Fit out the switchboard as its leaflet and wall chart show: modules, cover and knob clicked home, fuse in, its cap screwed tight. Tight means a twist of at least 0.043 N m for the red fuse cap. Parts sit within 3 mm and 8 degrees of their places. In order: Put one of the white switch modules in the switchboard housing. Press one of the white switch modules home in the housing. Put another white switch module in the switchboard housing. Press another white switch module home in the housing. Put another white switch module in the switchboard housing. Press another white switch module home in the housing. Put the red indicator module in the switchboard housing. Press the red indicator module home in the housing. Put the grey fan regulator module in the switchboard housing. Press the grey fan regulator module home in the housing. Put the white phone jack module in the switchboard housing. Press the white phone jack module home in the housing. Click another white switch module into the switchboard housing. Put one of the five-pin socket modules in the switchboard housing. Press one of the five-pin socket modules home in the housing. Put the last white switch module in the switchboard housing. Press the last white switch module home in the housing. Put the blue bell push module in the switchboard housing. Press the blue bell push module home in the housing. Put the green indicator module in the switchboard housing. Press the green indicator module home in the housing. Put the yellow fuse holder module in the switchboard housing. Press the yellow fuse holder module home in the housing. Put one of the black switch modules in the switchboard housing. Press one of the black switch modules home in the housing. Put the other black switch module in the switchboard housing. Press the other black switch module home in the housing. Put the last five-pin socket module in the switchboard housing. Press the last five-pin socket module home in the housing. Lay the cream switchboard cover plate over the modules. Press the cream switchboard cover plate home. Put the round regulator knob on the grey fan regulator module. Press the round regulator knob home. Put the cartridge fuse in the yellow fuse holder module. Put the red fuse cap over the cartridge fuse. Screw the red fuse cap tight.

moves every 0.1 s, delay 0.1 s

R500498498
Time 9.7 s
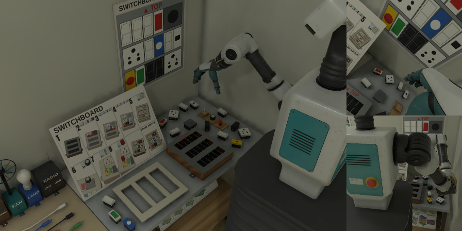C539 R535697540500600500425500567096t515488623i521606624m504606625r487607622l472604602e615694505

R500501499
R500508499e502508501
R500517499e502517501
R500526498e503525501
R500526499e503526501
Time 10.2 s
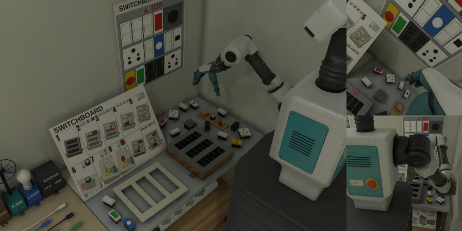C539 R535701540500600500425500567096t515488623i521606624m504606625r487607622l472604602e615697505

R500524499e502524502
R499521499e501523503
R499518498e501522504
R500513498e499519506
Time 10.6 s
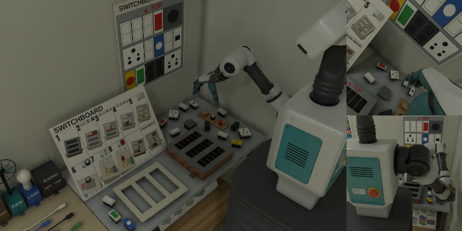C539 R535713541500600500425500567096t515488623i521606624m504606625r487607622l472604602e616710505

Re500511506
R500499499
hold
hold
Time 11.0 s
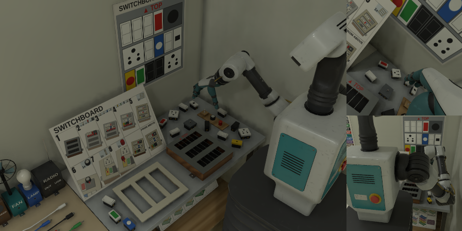C539 R535716541500600500425500567096t515488623i521606624m504606625r487607622l472604602e615713507

hold
hold
B499503500
B498510501
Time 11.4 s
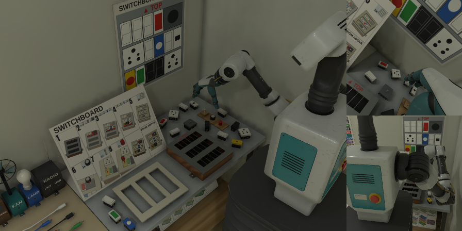C539 R535716541500600500425500567096t515488623i521606624m504606625r487607622l472604602e615713506

B495521502
B492532502
B490541503
B489548504
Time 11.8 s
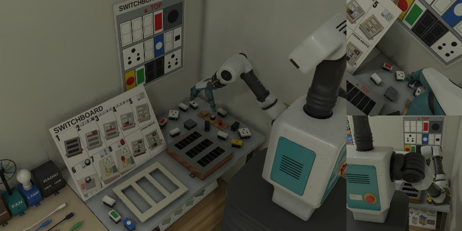C539 R529716531500600499425500566096t515488623i521606624m504606625r487607622l472604602e607713494

B488552504
B488554504
B488553504
B488549504
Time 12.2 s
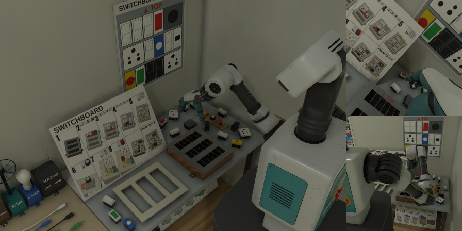C539 R518716512500600500424500565096t515488623i521606624m504606625r487607622l472604602e598713479

B489544503
B492536502
B494527502
B496517502
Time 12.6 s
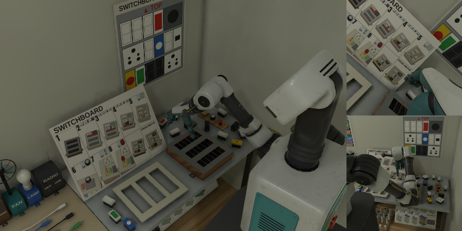C539 R507715493500600500424500565096t515488623i521606624m504606625r487607622l472604602e589713462

hold
hold
hold
hold
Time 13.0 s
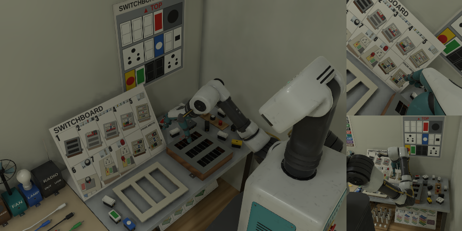C539 R505716489500600500423500564096t515488623i521606624m504606625r487607622l472604602e587713458

hold
hold
hold
hold
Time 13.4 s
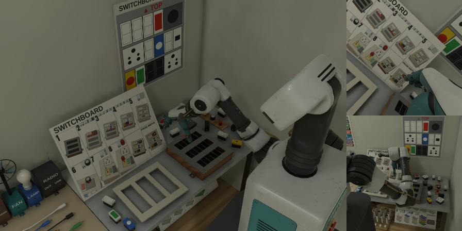C539 R505716489500600500423500564096t515488623i521606624m504606625r487607622l472604602e586713458

hold
hold
R499498498
R498498496499501501500
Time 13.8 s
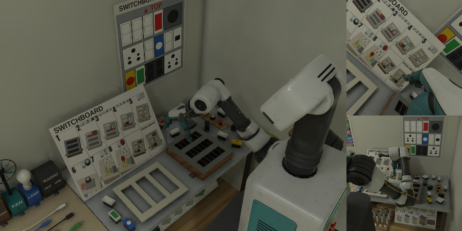C539 R505716490500600500424500564096t515488623i521606624m504606625r487607622l472604602e586713458

R497498495498501503500
R496499495497502505500
R495500494495502506500
R494500492494503507500
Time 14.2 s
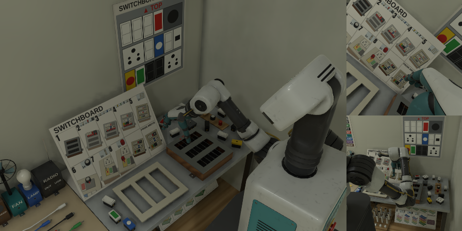C539 R504716488496600497424499565096t515488623i521606624m504606625r487607622l472604602e587713458

R492499491492504508500
R491498490491505510500
R490498488489506511500
R490497487487506512500
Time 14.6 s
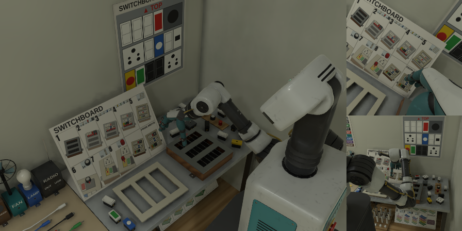C539 R500716485485598488428498570096t515488623i521606624m504606625r487607622l472604602e589714457

R490496486485507514500
R490495486483508515500
R489493485481509515500
R489490486478510515500
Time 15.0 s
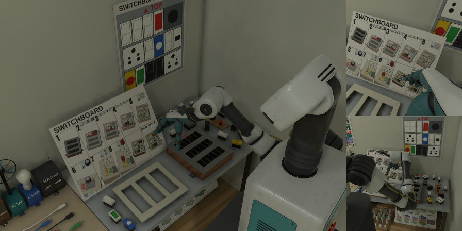C539 R496715480465589471436500576096t515488623i521606624m504606625r487607622l472604602e592715456

R490488486476510516500
R492486487473511517500
R493484489471512517500
R494482492468513517500
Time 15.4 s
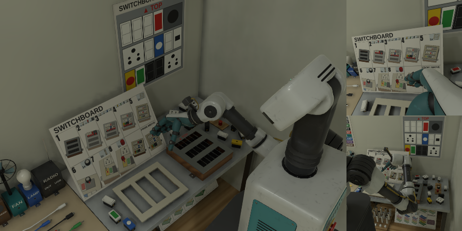C539 R491710474443566452446513583096t515488623i521606624m504606625r487607622l472604602e597716454

R496480495466513517500
R498478498463514517500
R501477503461514517500
R504477509458514517500
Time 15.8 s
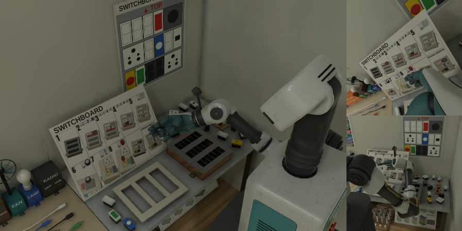C539 R488699472420519444455544578096t515488623i521606624m504606625r487607622l472604602e604717451

R507477515455515517500
R509477520453515518500
R513477526452515519500
R517480533449515519500
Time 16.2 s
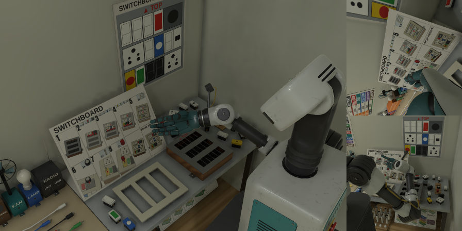C539 R490690478412474461455571555096t515488623i521606624m504606625r487607622l472604602e608717450

R521482540446515520500
R525485546445515522500
R529489551445515524500
R532494554445515525500
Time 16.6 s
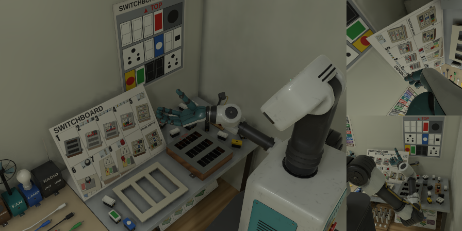C539 R501681499424438520437577503096t515488623i521606624m504606625r487607622l472604602e616715449

R534498555447515526500
R534504552450515525500
R534509549453515524500
R533513546455515524500
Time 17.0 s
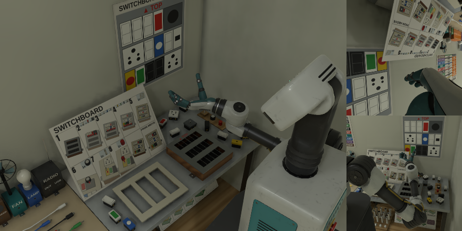C539 R514681520451448569415546475096t515488623i521606624m504606625r487607622l472604602e620713449

R532518543456515524500
R529522537458515522500
R528526532459515521500
R526530527460515520500
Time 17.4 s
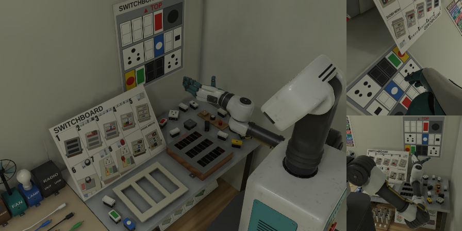C539 R529691539479489597402501479096t515488623i521606624m504606625r487607622l472604602e623711450

R525533522461515519500
R523535516463515518500
R521535510464515516500
R519535505465515514500
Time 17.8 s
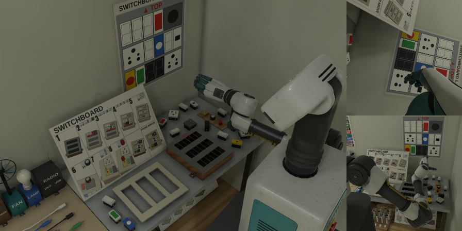C539 R540706549495538592405470507096t515488623i521606624m504606625r487607622l472604602e625708453

R517533501467514512500
R515531497470513510500
R513527494472512508500
R512523492475511506500
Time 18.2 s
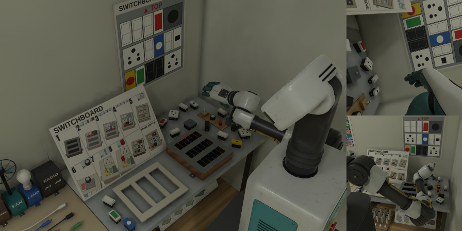C539 R548722549500575566416464541096t515488623i521606624m504606625r487607622l472604602e627705455

R510520491477509505500
R509516490479508504500
R508513490481506503500
R507509489483505502500
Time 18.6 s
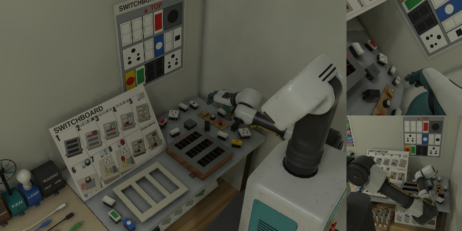C539 R552733544500594535426476563096t515488623i521606624m504606625r487607622l472604602e629700458

R506507490485504501500
R505505490486503500500
R504503491488503500500
R504501491490502500500
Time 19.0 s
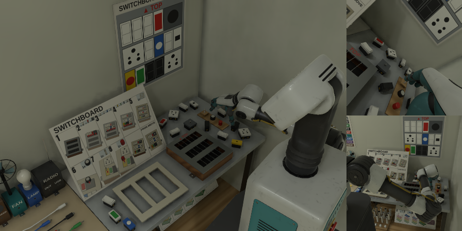C539 R555736540500598517430488570096t515488623i521606624m504606625r487607622l472604602e630697460

R503500492491501500500
R503500493493501500500
R502500494494501499500
R501499494495501499500
